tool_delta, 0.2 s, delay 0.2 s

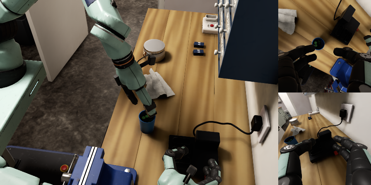R 150 682 397, 44 38 81, 83 19 -53, 56, tips 0 -40 176, 15 38 178, -15 38 178. L 9 659 578, 30 95 -7, 44 -20 -88, 50, tips 0 37 160, 15 -36 161, -15 -35 161. Camera 805, -1 72 70, 100 1 0

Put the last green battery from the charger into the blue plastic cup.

done
